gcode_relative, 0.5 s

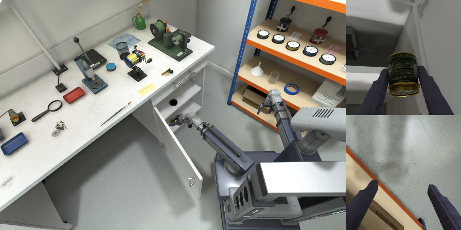R 551 -170 414, 0 0 -100, 0 100 0, 80. L 444 590 480, 29 63 -72, -91 42 0, 45. Camera -368 459 1736, 57 8 -81, 2 -100 -9

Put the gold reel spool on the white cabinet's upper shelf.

T2 G91 G1 X65.4 Y20.6 Z13.2 A4.3 B-1.7 C-17.7 S38.6
